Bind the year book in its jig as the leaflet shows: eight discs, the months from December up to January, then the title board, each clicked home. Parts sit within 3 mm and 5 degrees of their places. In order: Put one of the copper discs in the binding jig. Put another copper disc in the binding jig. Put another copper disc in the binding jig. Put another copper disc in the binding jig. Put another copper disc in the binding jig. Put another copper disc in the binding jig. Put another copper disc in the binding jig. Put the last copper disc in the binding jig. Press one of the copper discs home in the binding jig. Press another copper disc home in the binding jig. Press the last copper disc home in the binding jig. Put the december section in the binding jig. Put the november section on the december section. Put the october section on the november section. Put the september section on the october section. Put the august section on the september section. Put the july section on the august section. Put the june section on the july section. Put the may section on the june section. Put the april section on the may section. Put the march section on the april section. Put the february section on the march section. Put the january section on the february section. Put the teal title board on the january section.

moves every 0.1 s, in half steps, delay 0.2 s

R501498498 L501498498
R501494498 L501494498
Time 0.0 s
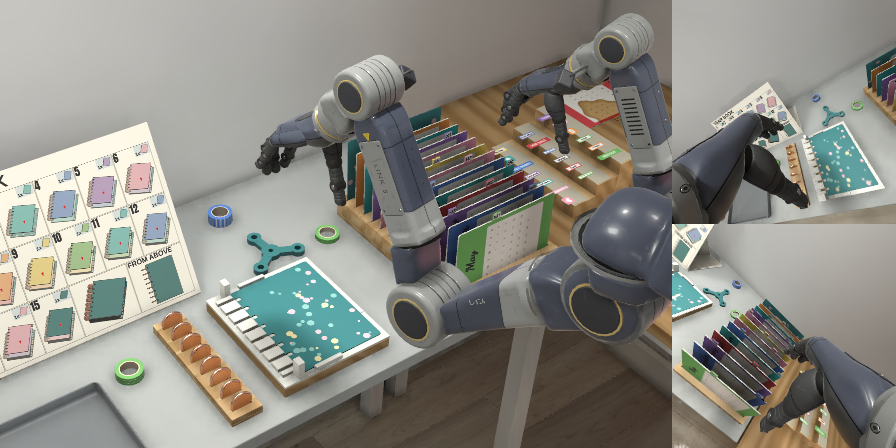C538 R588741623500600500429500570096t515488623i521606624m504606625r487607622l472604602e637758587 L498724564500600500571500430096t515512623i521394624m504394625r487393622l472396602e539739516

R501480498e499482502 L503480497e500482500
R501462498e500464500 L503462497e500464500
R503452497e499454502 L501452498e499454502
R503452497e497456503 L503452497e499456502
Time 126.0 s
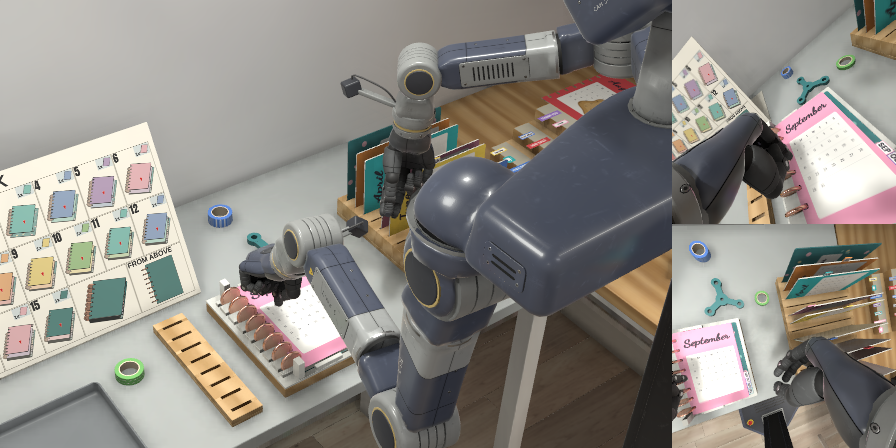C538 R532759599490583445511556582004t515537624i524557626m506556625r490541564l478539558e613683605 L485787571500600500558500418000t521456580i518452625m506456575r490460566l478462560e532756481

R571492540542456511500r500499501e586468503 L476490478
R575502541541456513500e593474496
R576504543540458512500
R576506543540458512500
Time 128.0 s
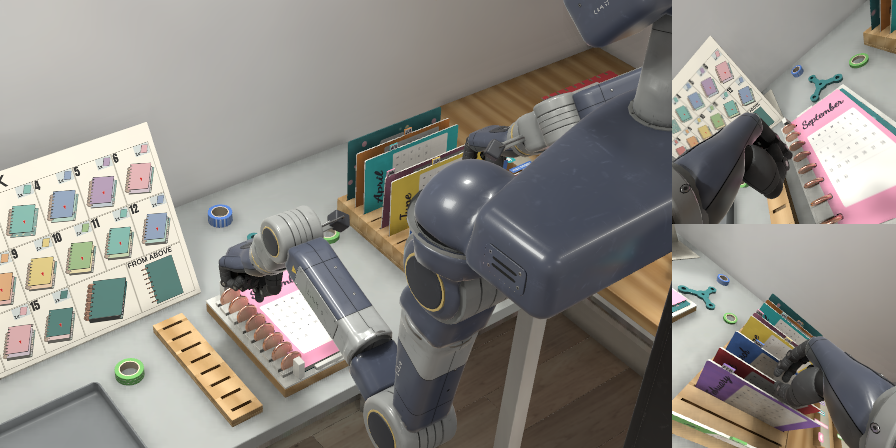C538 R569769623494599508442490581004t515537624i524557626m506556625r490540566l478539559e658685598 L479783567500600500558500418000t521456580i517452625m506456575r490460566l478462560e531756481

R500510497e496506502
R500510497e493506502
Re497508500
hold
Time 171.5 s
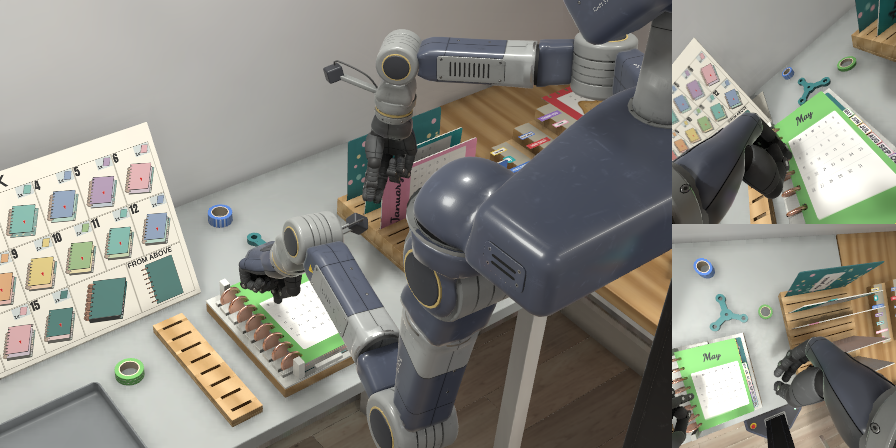C538 R524758609489582444511557582003t515538624i524556625m506556625r490541563l478539558e605693602 L485786571500600500558500419000t521456580i517452625m506456575r490460566l478462560e531755481

R540490587541458510500 L477490481
R542500591541456513500
R541506592541456513500e570502506
R539506594541458513500e568502502
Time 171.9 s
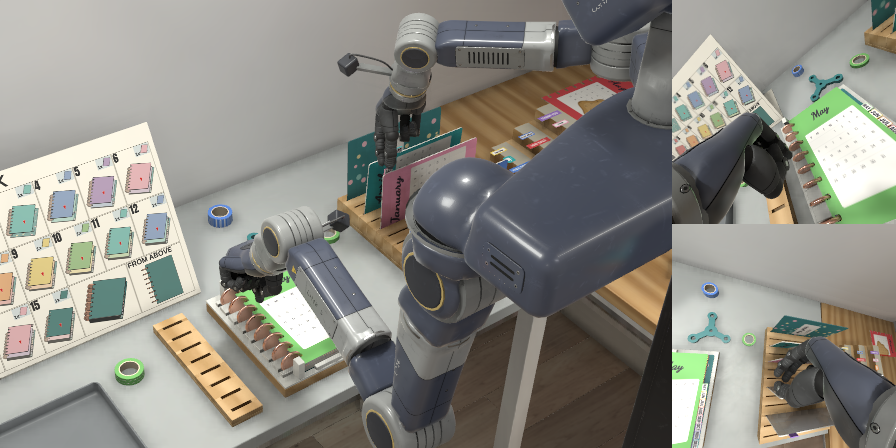C538 R532756628501596471480529594003t515538624i524556625m506556625r490541566l479539559e618690605 L479783566500600500558500419000t521456580i517452625m506456575r490460566l478462560e530755481

R539508591541458513500e567512497
R538516583538460513500e563526492
R531528556524476509500e540528492
R523538529e512526494
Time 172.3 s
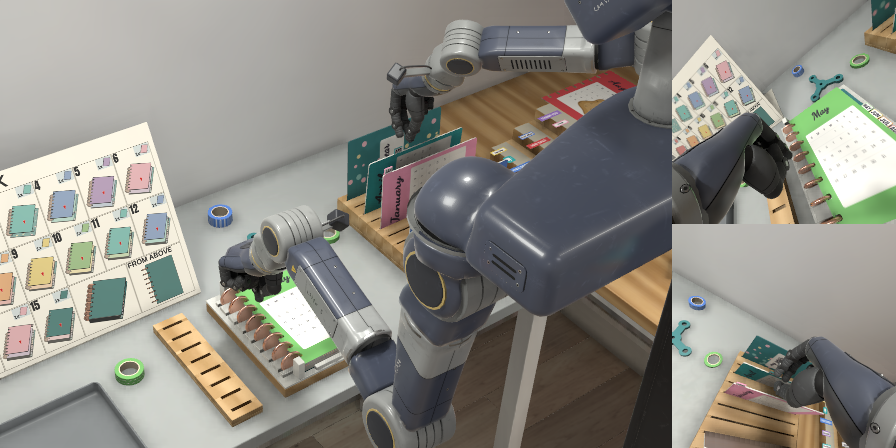C538 R541758650497600501448497585003t515538624i524556625m506556625r490541566l479539559e633692605 L479783566500600500558500419000t521456580i517452625m506456575r490460566l478462560e530755481

R511528509502500501500
R503510500
hold
hold
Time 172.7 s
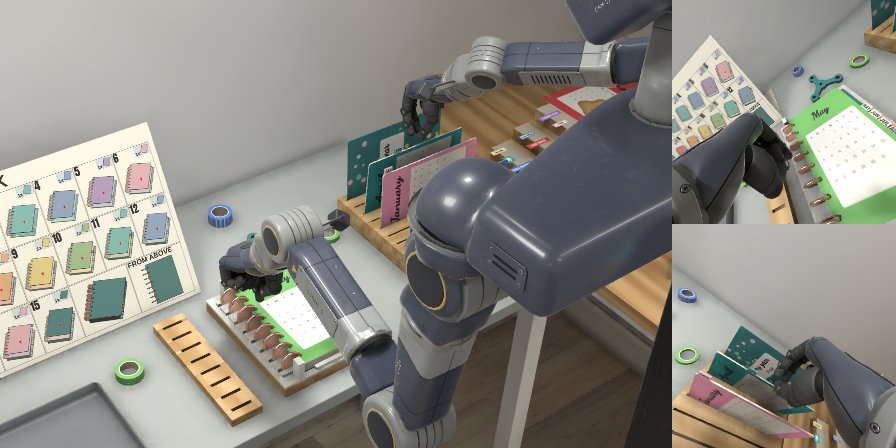C538 R545764657494599508442490581003t515538624i524556625m506556625r490541566l479539559e635696604 L479783567500600500558500419000t521456580i517452625m506456575r490460566l478462560e530755481

R500508497
R500520497
R500524497
R500520497
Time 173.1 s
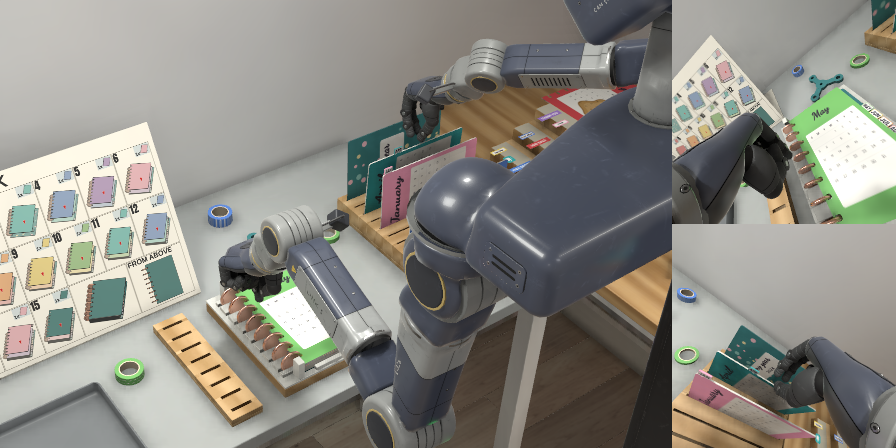C538 R545766656494599508442490581003t515538624i524556625m506556625r490541566l479539559e635697603 L479783566500600500558500419000t521456580i517452625m506456575r490460566l478462560e530755481

R500516497
R500514497
R498512499
R499508502
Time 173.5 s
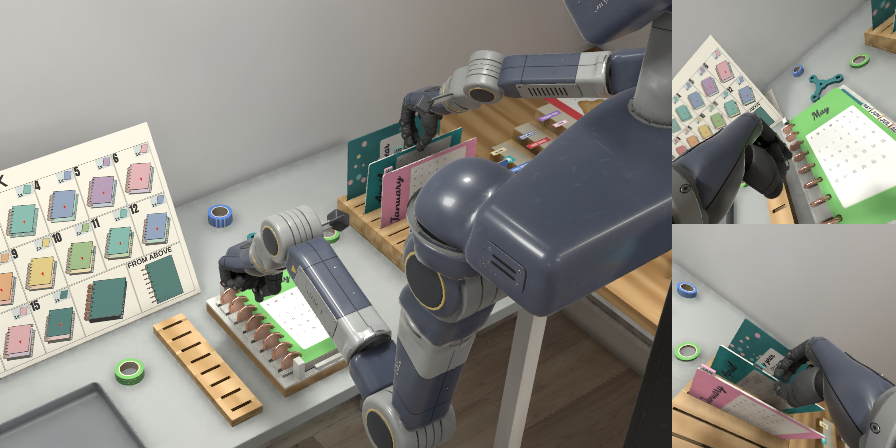C538 R545770657494599508442490581003t515538624i524556625m506556625r490541566l479539559e634700603 L479783567500600500558500419000t521456580i517452625m506456575r490460566l478462560e530755481

R500504500
R500500497
R500498497
hold
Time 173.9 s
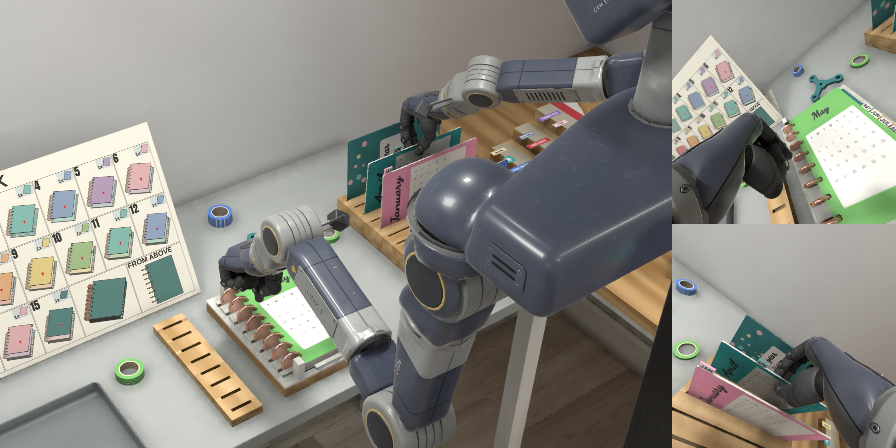C538 R545772657494599508442490581003t515538624i524556625m506556625r490541566l479539559e633701603 L479783567500600500558500419000t521456580i517452625m506456575r490460566l478462560e530755481

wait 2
Rt500503500i500496500m500495500
hold
Rt500503501i500495500m500495500
Rt500502499i499499499m500499499
Rt501511496i498496498m499496497r500500498l500500498
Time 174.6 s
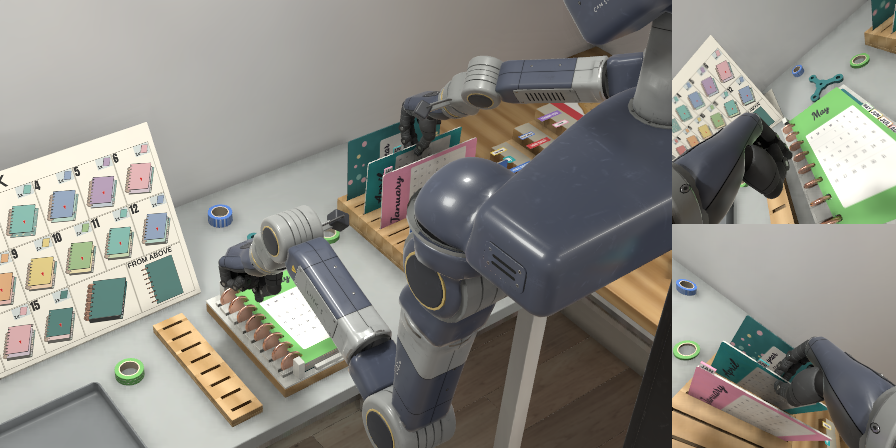C538 R545772657494599508442490581000t515538624i524553625m507553626r490541566l479539559e633701603 L479783567500600500558500419000t521456580i517452625m506456575r490460566l478462560e530755481

Rt502518492i498494496m499493495r500500497
R498492499t502518492i498492496m499492495l501500497
R497478500497500497500i498492497m499491496r500500497
R497462500492500494500r500500497l501501498e481466510
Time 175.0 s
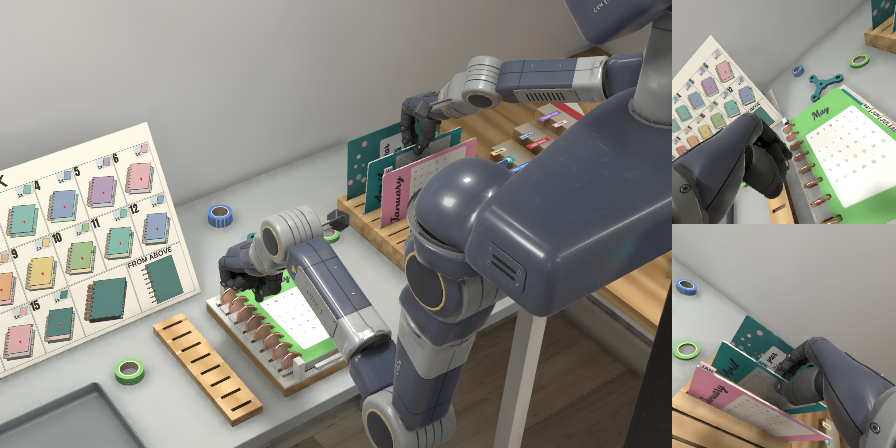C538 R545772657494599508442490581000t515541623i523553625m506553625r490541563l479539558e633701603 L479783567500600500558500419000t521456580i517452625m506456575r490460566l478462560e530755481

R499450502488500490500l500500498
R498432499489500491500r500500497l500500498
R494406492e496448507
R495390491r500501497l500501498e503440505
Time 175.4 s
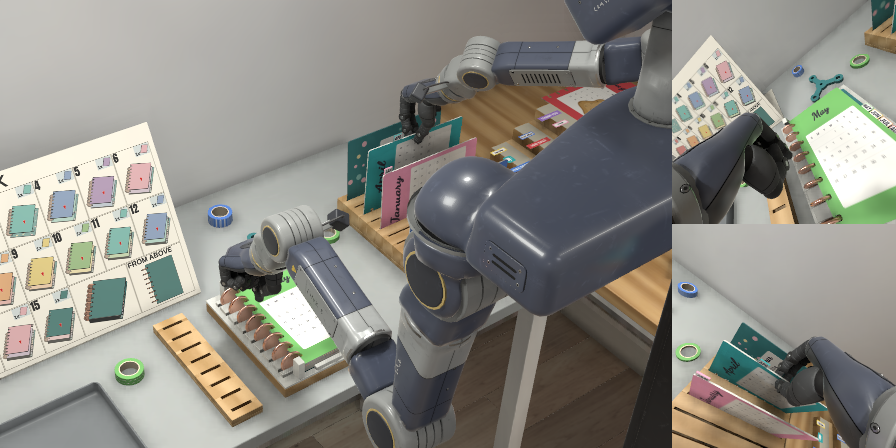C538 R544763658499600501442498582000t515540623i523553625m505552625r490540560l479540555e631692605 L479783567500600500558500419000t521456580i517452625m506456575r490460566l478462560e530755481

R495388491e503444503
R490396484496502499500e492450501
R483408473493508496500r500501499l500501498e476452501
R473434457487518494500e459458500
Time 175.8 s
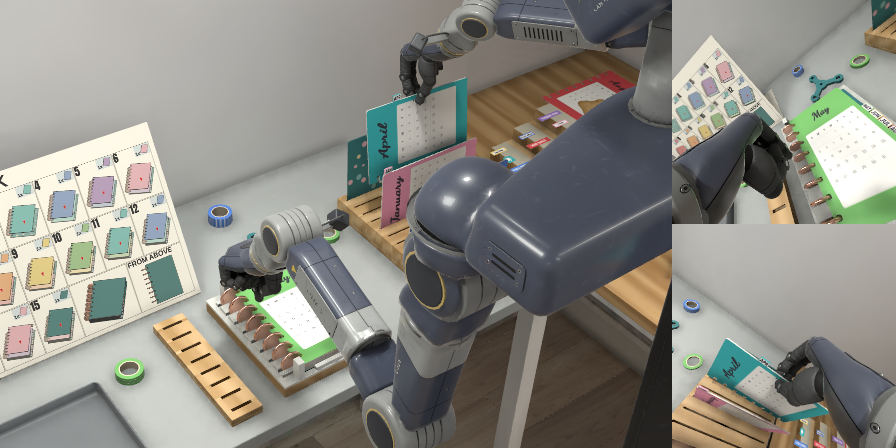C538 R543740656500600500442500582000t515541623i523553625m505552625r490541557l478541553e631679605 L479783567500600500558500419000t521456580i517452625m506456575r490460566l478462560e530755481

R466470441476532491500e436472499
R460494432470540486500t502517494r500501499e421484495
R458504427470542486500e413494493
R460512426469542488500e419500488
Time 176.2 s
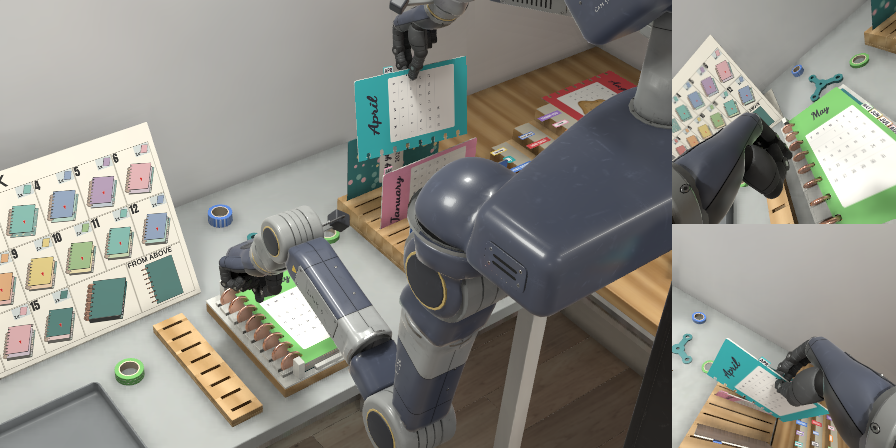C538 R536729645504599486458515590000t515541623i523553625m505552625r490542557l478541551e619672605 L479783566500600500558500419000t521456580i517452625m506456575r490460566l478462560e530755481

R463518426468540492500
R467526427467540496500
R468538428466542501500
R468546428466542503500
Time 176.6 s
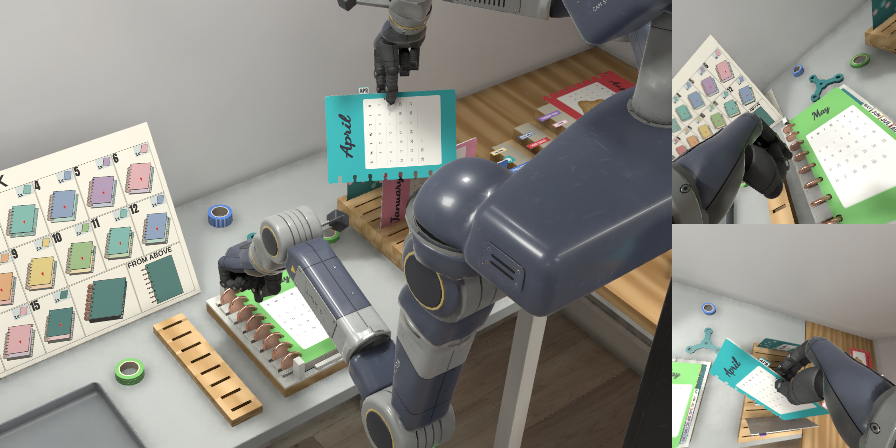C538 R527732628502592461490539591000t515541624i523553625m505552625r490543556l478541551e605674603 L479783566500600500558500419000t521456580i517452625m506456575r490460566l478462560e530755481

R470550429468540505500e475540495
R473552432468540505500t501517493i499491496e484542495
R475556433468540505500e489552494
R478560438470542509500e505558497
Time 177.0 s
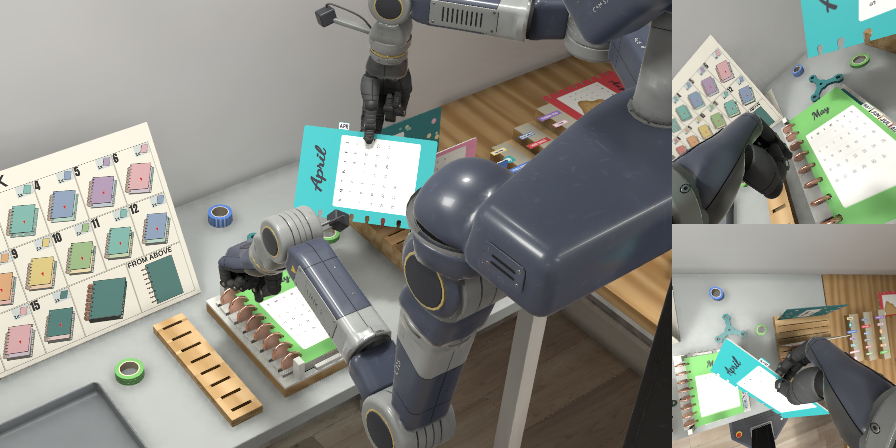C538 R519743612484579441516561577000t515541624i523553625m505552625r490543556l478541551e600684602 L479783566500600500558500419000t521456580i517452625m506456575r490460566l478462560e530755481

R486562445472542516500e527564501
R489564450472542521500e541570500
R491568451472542521500e543574494
R491570454474540520500
